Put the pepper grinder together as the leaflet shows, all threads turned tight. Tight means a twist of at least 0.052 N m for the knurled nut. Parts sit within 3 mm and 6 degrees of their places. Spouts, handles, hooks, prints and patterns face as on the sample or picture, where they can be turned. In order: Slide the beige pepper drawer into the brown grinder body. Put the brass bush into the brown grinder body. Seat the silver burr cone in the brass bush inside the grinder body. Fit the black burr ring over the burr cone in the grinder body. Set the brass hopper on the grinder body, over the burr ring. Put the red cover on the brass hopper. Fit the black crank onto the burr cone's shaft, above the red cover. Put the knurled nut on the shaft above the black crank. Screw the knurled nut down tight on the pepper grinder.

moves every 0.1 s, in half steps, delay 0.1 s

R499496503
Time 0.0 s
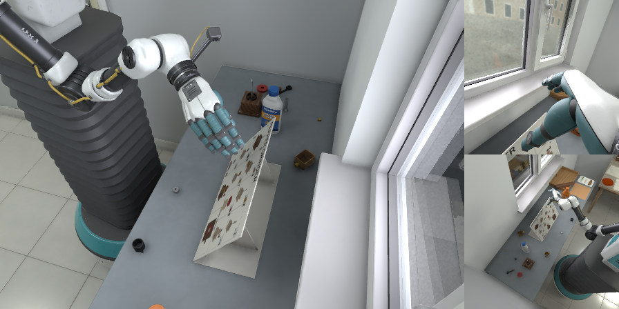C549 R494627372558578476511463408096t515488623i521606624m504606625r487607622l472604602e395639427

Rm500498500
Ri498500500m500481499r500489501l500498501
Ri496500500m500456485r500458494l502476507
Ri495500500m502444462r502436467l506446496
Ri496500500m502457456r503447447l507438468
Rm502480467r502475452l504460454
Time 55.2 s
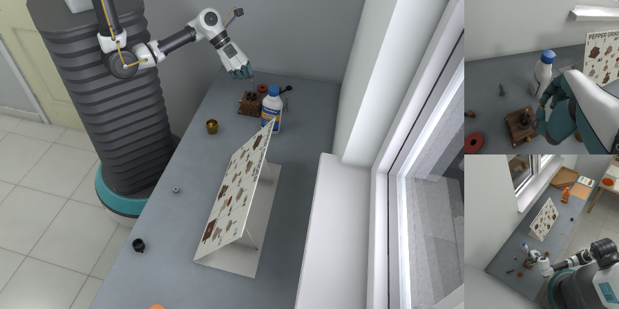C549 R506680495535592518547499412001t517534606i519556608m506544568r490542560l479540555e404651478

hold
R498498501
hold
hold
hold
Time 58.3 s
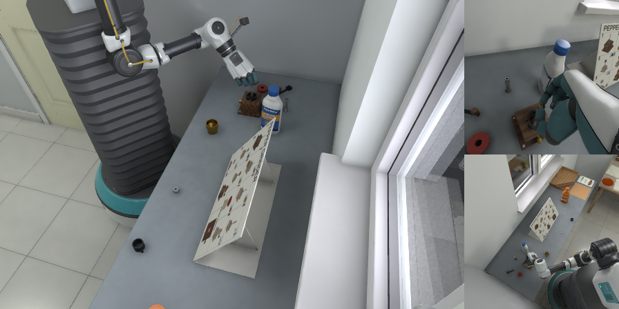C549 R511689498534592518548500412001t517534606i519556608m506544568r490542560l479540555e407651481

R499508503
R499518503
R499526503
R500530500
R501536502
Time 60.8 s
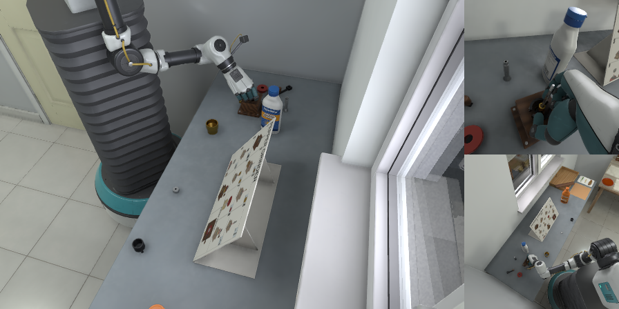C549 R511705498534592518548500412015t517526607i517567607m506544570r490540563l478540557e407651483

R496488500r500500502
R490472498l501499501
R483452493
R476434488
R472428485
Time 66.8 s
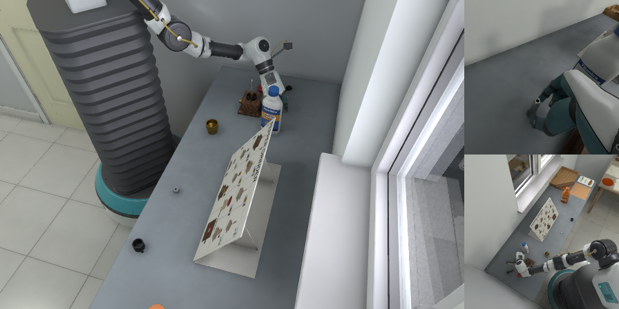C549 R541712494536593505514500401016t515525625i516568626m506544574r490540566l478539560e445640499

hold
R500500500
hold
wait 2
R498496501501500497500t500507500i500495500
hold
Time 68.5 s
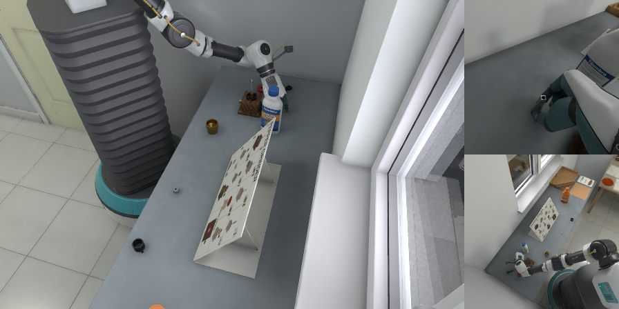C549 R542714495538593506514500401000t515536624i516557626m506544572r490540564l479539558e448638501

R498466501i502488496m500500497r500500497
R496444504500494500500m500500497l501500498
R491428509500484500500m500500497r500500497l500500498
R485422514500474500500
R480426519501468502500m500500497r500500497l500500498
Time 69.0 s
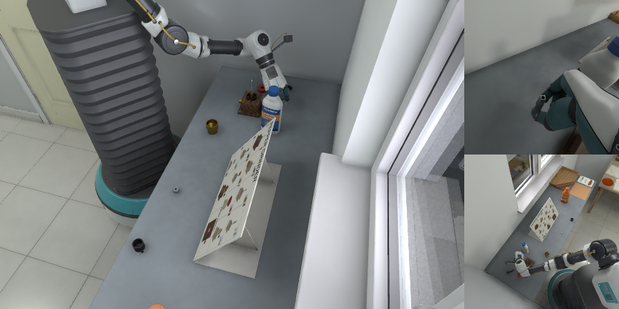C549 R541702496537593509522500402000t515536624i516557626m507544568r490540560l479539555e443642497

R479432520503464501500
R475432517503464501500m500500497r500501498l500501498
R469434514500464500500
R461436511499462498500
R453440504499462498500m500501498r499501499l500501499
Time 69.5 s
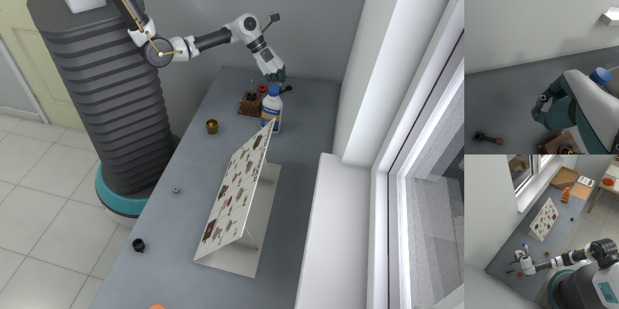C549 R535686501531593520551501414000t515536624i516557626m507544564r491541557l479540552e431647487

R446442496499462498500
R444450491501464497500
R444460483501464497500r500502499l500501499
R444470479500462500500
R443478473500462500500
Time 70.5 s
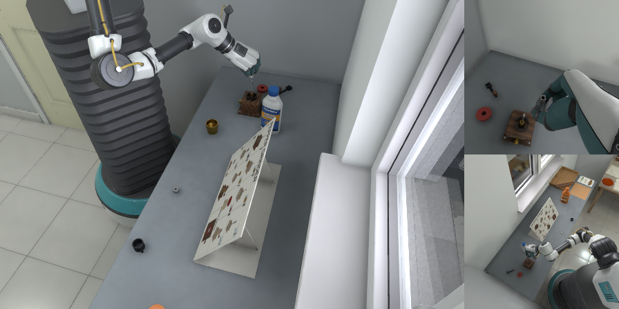C549 R508673492516592535592500460000t515536624i516557626m507545563r490543556l478542551e412634439

R497512504
hold
hold
hold
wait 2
R503498505
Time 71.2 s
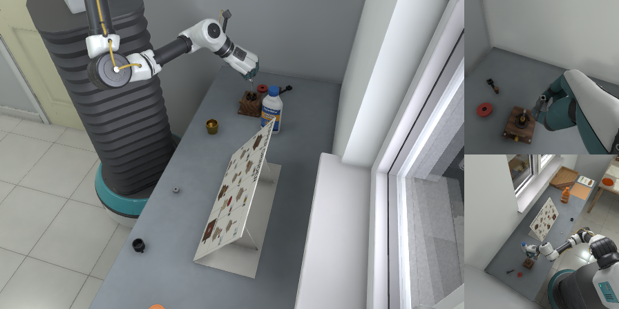C549 R508675492515592535592500461000t515536624i516557626m507545563r490543556l478542551e410634439

hold
hold
hold
R502498508498498501500
R505498515
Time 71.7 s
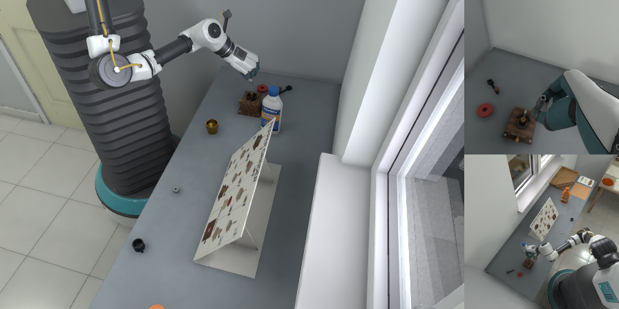C549 R508675493515592535592500461000t515536624i516557626m507545563r490543556l478542551e411634440

R506500521497498499500
R506502521
R504504516497500499500
R503504510
R502506504
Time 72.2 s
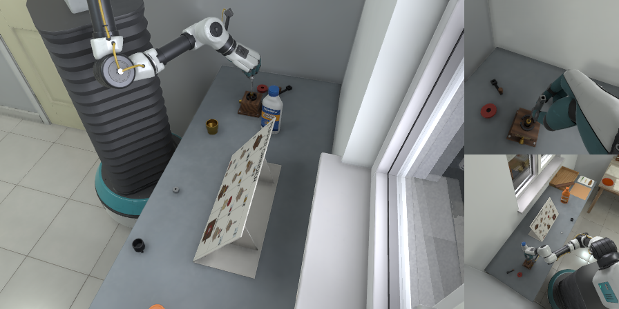C549 R509677497515593533593499462000t515536624i516557626m507545563r490543556l478542551e410639447

R501506502
R501508502
R501508502
R501510502
R499514503
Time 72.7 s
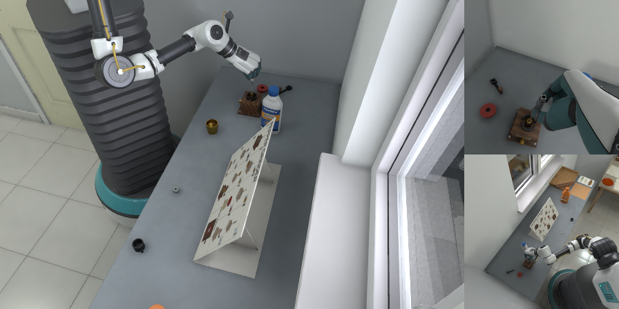C549 R510679497515593533593498463000t515536624i516557626m507545563r490543556l478542551e410641449

R499514503
hold
hold
R499492503
R498480501
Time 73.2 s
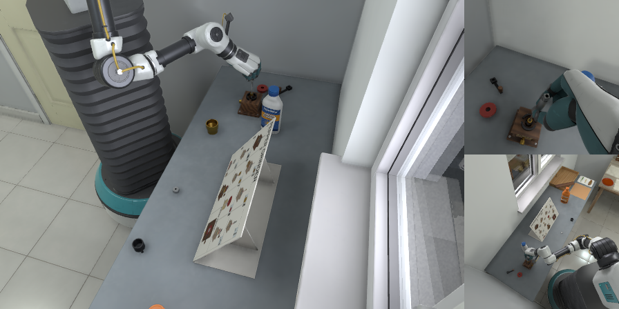C549 R510680497515593533593498463000t515536624i516557626m507545563r490543556l478542551e409641450

R496476493
R492480484
R489488479
R490492480
R495496489
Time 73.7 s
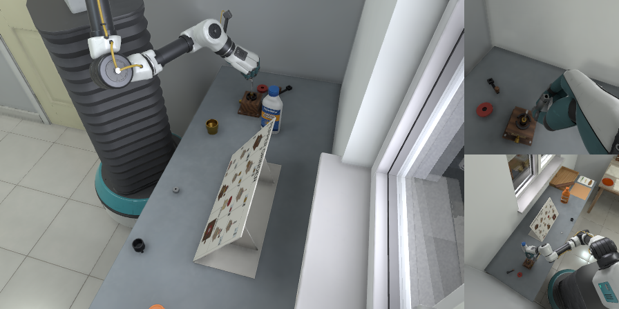C549 R508676494515593533593498462000t515536624i516557626m507545563r490543556l478542551e410636443

hold
hold
R505496513496498496500
R507492523493498490500
R507494528492498488500
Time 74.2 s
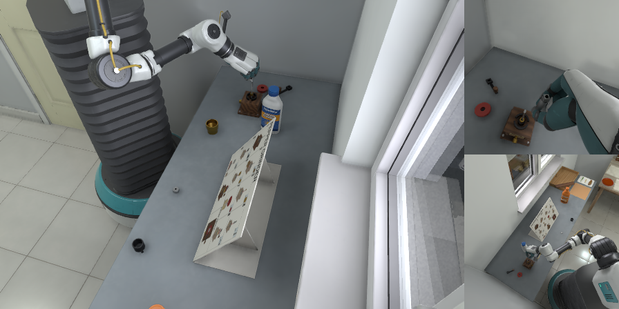C549 R508676493517593532593496463000t515536624i516557626m507545563r490543556l478542551e410635441

R506500529493500490500
R505504522494500492500
R503506514
R503506505
R501506502
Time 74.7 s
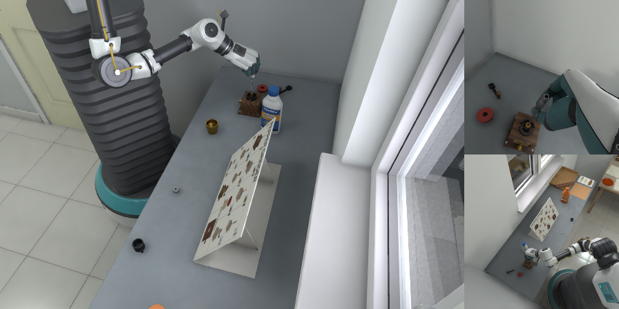C549 R510677498523593527592488464000t515536624i516557626m507545563r490543556l478542551e406643454

R503508501
R501508502t503511497
R499510503
R497512504
R499510503
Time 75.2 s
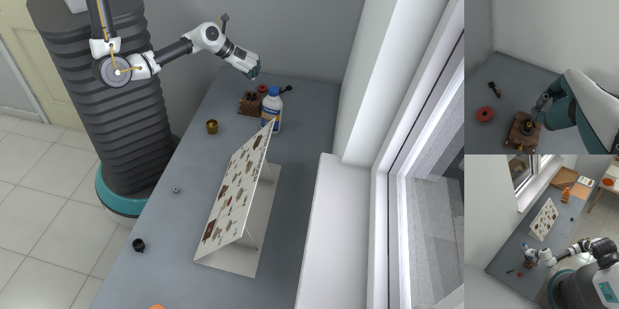C549 R510680498523593528593488464000t516536625i516557626m507545563r490543556l478542551e405644455

hold
Rt500510496
hold
R497504499498500501500
hold
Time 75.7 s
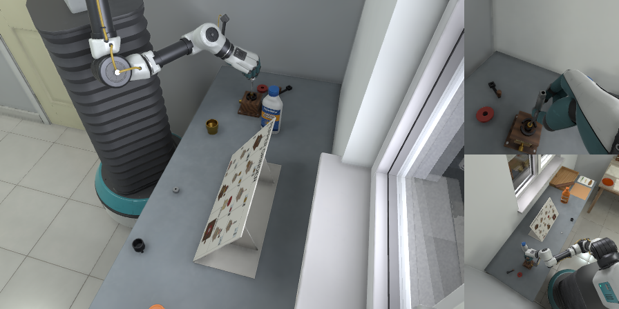C549 R510680498523593528592487464000t517536624i516557626m507545563r490543556l478542551e405644456

hold
R498500501504498500500
R497496499509498500500
R498494496513496498500
R496492496513496498500
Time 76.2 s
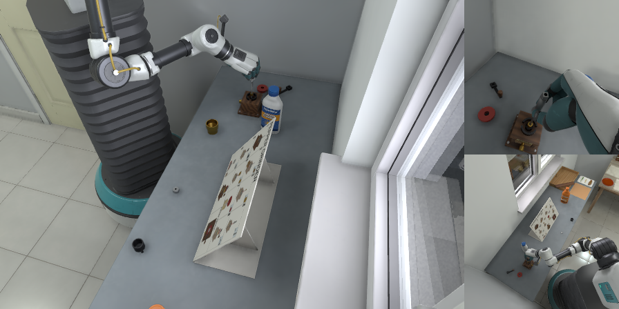C549 R510680498523592532593488465000t516536624i516557626m507545563r490543556l478542551e405643453

R496494497509498500500
Rt499510497i502488495
hold
hold
R503496505495500503500
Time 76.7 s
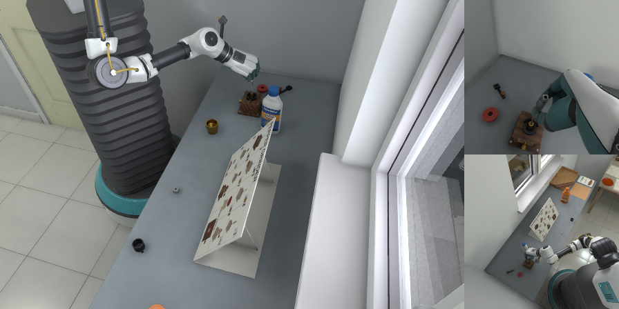C549 R509680497523590537593490465001t514535624i516556625m507545563r490543556l478542551e405640447

R503496505492500506500t502512497i502489496
R503498505493500508500
R500500504
R500502504
R499504503498502501500
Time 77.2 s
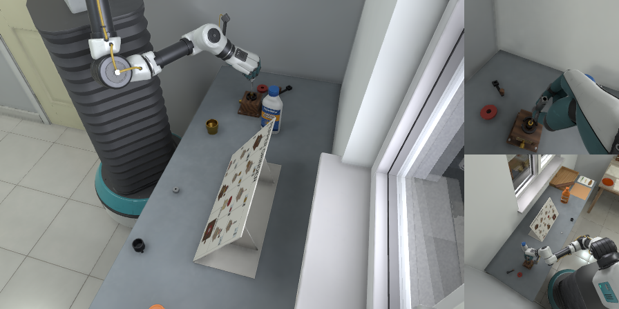C549 R510680498519592533594492466001t514535625i516556625m507545563r490543556l478542551e407641450

R501504502
R501502502500500500500
hold
hold
hold
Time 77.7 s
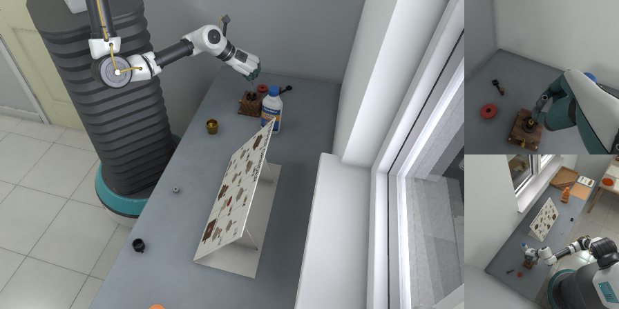C549 R510681498519593533594493465001t514535625i516556625m507545563r490543556l478542551e407642451

R501502502
R501504502
R501506502
R501508502
R501510502
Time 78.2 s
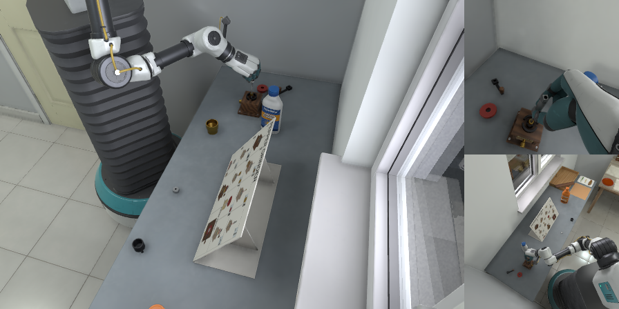C549 R510682498519593533594493466001t515535625i516556625m507545563r490543556l478542551e406642452

R501510502
R500508500
R501502502
hold
hold
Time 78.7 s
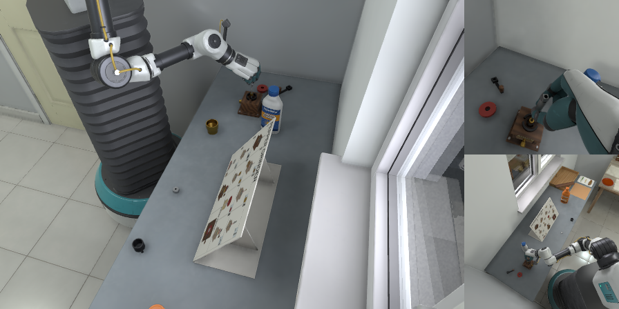C549 R510684498519593533594493466001t515535625i516556625m507545563r490543556l478542551e406642453

R501512502
R501524502
R501536502
R501540502
R501538502
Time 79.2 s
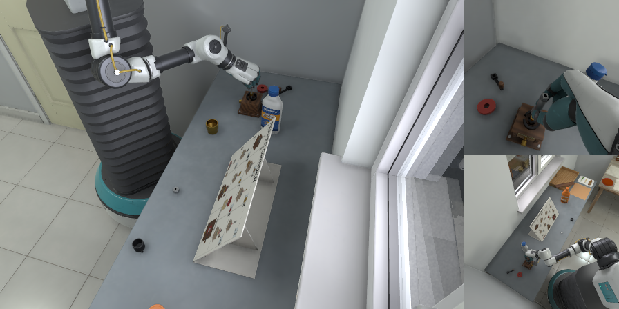C549 R510690497519593533594493466001t515535625i516556625m507545563r490543556l478542551e405644455

R501530502
R501522502
R499516503t502512496i501490497
R499508503
hold
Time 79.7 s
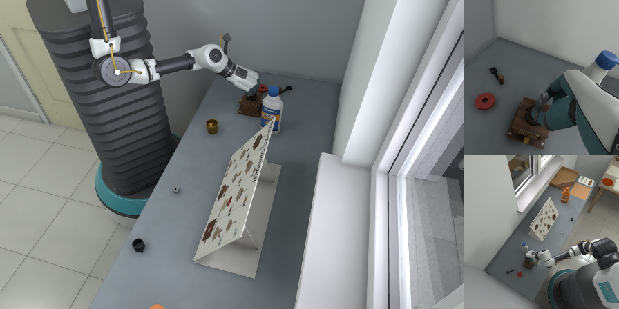C549 R510697498519592533594493466000t516535625i516557625m507545563r490543556l478542551e404645458

hold
R501498502
hold
hold
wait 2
R501498502
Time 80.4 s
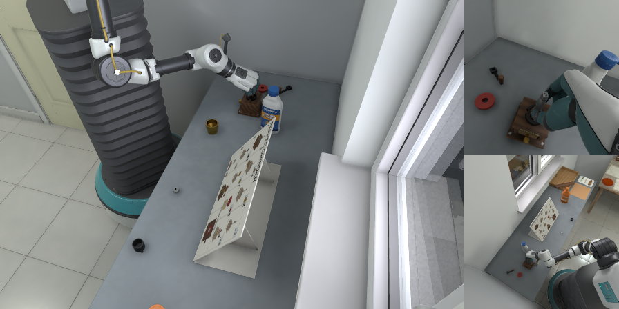C549 R510697498519593533594493466000t516536624i516557626m507545563r490543556l478542551e404645458

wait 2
Rt500511497
Rt500505498i501495498
Rt500499500i500501500
Rt500498500i499503500
Rt500496500i499504500
R499498503t500489500i499512500m500499503r500499502l500499502
Rt499488500m500499504r500499504l500499503
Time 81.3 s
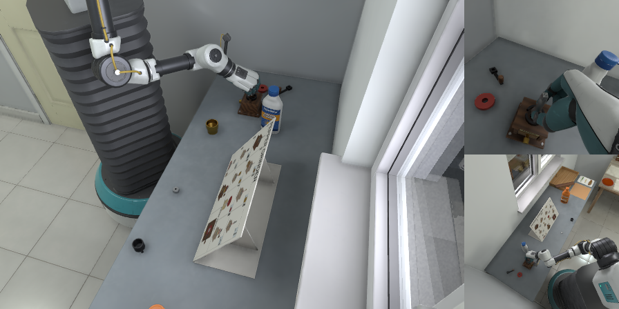C549 R510697498519593533594493466004t516533625i516559626m507545563r490543556l478542551e404645458

Rt500493500i500508500m500499508r500497505l501498506
Rt500499500i500502500r500498506l500499504
Rm500500504r500500504
Rt500501500m500500502r500501504l500500502
Rm499500502r500500502
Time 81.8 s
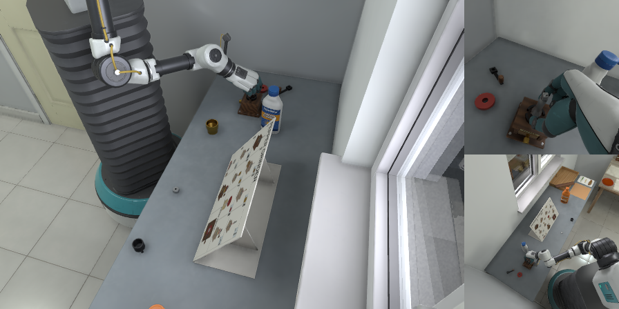C549 R510697498519593533594493465018t515524625i515570626m507544570r490540563l478540556e404645458

Rr500500502
R500498500501500502500m500500502r500499501l501500501
R502496499502500508500m500500502r500500501
R503494496503500510500m500500502l500500501
R504492498503500510500
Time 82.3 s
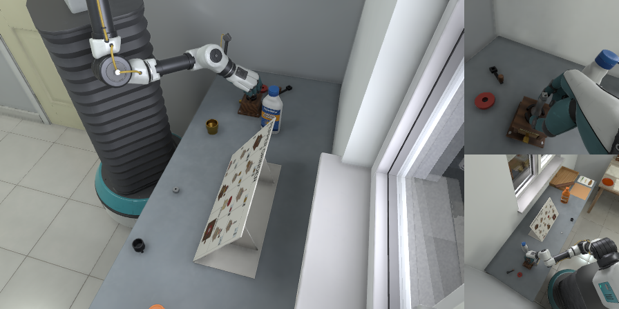C549 R510697497517593533594495465017t515524625i515570626m506543573r490540566l479540558e405645458

R500492500l500499501
hold
hold
hold
R501498502501500502500t500505500i500494500
R501496502
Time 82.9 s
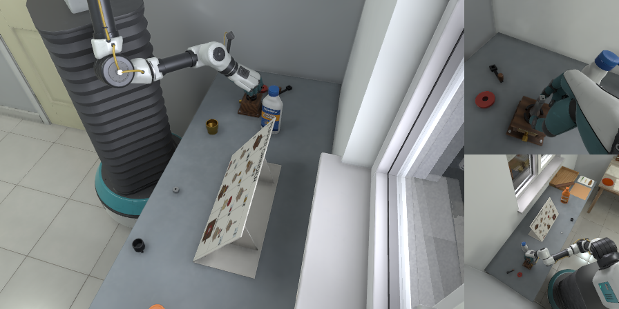C549 R510696497513593534594500465017t515524625i515570626m506543574r490540566l478539559e407644456

R500494504t499505500i500494500
Rt499505500i500493500
R499496503t500504500i501494500
Rt500505500i501493500
Rt500505500i501493500
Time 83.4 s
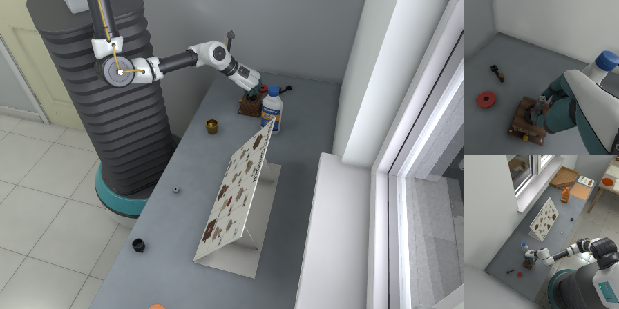C549 R510696497512593535594501465007t515531625i515562626m506543574r490541566l478539559e407644456

Rt500505500i501494500
Rt501509497i502490496
R499502503t503525489i505474487m500500497r500500498l500501498
R499508503t505539479i508462476r500500497l501500497
R498510501t506541476i509460473m500500497l501501497
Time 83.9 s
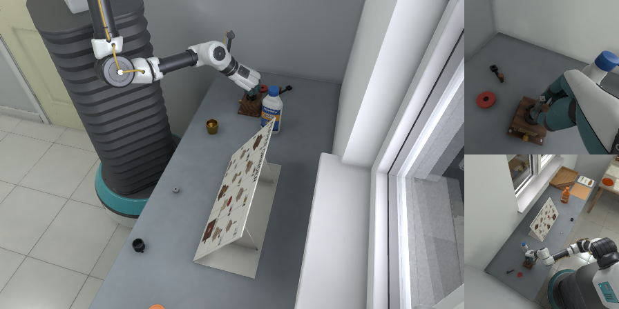C549 R510696497512593535594500465000t515535624i517555626m506543574r490541566l478539559e407644456

R498514501t506541476m500500497r500500497l501501498
R499518498m500500497r500500497l501501498
R499522498t506540477m500500497l500500498
R499524498m500500497r500500497l500500498
R497524499
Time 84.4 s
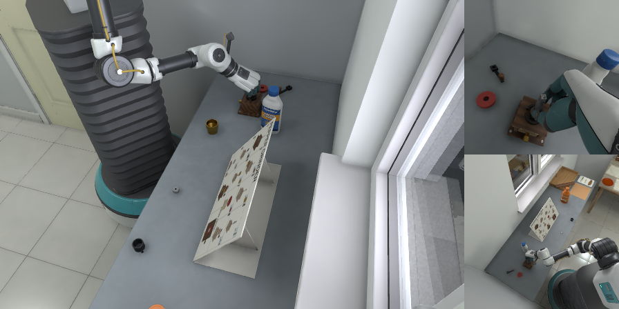C549 R510697497513593535594500466000t515536624i516555625m506544569r490541561l479540555e407644456

R497528499499502503500m500500497r500501497l500501498
R497532499
R496536497m500500497r500501498l500501498
R496536497
R496536497m500501498r499501498
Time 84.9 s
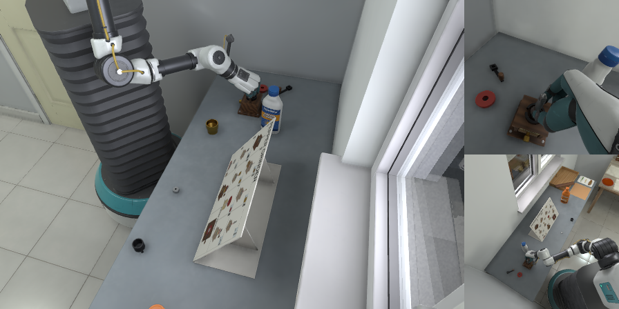C549 R510699497514592536594499465000t515536624i516554625m506544565r490541558l479541552e407645457

R496536497
R495536498
R494540496
R494544496
R504500503500500500500
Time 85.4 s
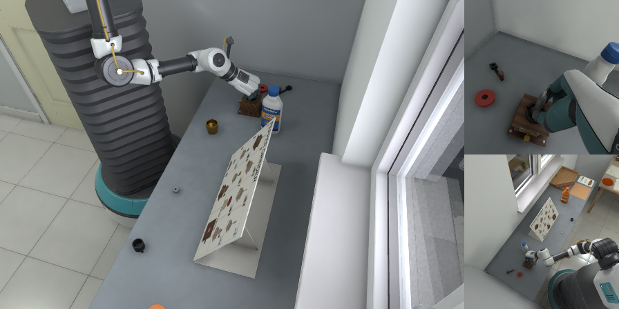C549 R510700497515592536594499466000t515535624i516554625m506545563r490542556l478542551e407645458

hold
hold
hold
hold
hold
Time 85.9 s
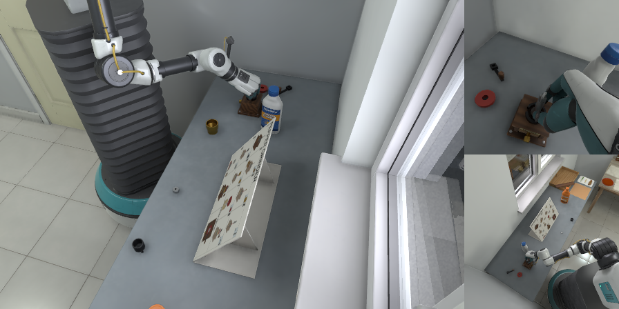C549 R511700497514592536594499466000t513535624i516554625m506545563r490542556l478542551e407645457

R503500501
hold
hold
R501498502
hold
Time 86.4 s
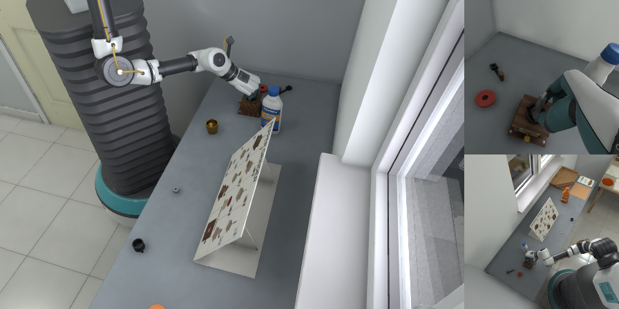C549 R511700497514592536594499466000t513535624i516554625m506545563r490542556l478542551e407645457

R501498502500500500500
hold
Rt507536482i507466479r500501500
Rt503516495i503484494
R503500501t500499500i500501500r500499500
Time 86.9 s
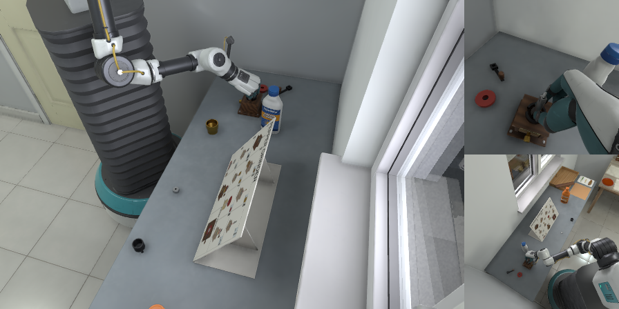C549 R511700497514592537594499466000t512535624i516554625m506545563r490542556l478542551e407645457

Rt500497500i499503500r500499500
Rt500496499i499505499
Rt501488500i498515500m500500502r500500503l500499501
Rt502479500i498523500m500499507r500499504l500498505
Rt503483500i499519500m500500505r500501505l500499504
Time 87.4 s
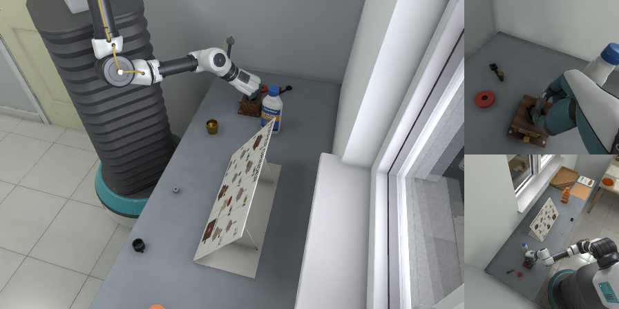C549 R511700497514592536594499466008t512529624i516560625m506545563r490541557l478541551e407645457

Rt502492500i500510500m500500503r500499505
Rm500500505r500499504l501499503
Rt500502501r500498504
Rm500499505r500500502l501499503
Rr500500502
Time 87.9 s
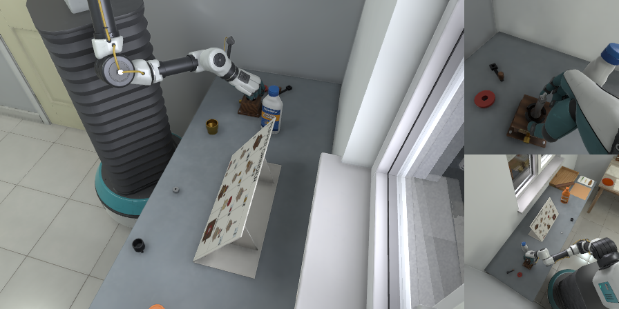C549 R511700497514592536594499466032t515514624i515578625m506544572r490540564l479539557e407645457

Rm500500501
R499496503l500500501
R498482496
R494464488
R491438478
R487420471
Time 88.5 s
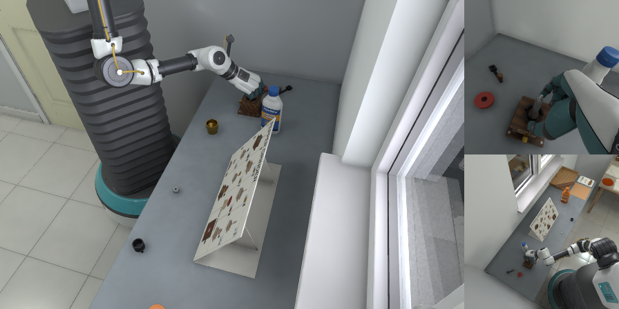C549 R510697496515592536594499466031t515515625i515578625m506544574r490540566l478539559e407643454

R492410488502494499500
R500412518504486498500
R508422552504480495500
R517432577508474494500
R520438588511472495500
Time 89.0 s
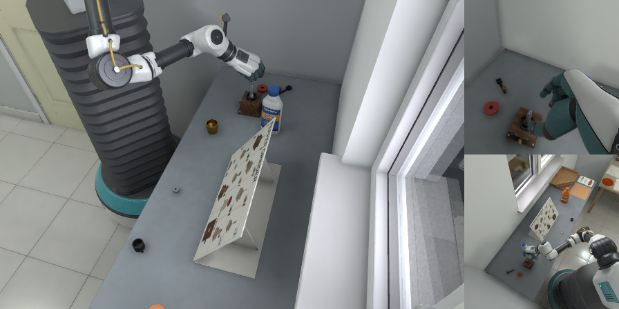C549 R509676496513591540596498473031t515515625i515578625m506544574r490540566l478539559e412634439

R523442589511472495500
R520446584509474495500
R518448576509476495500
R512458559508480498500
R507470541506486499500
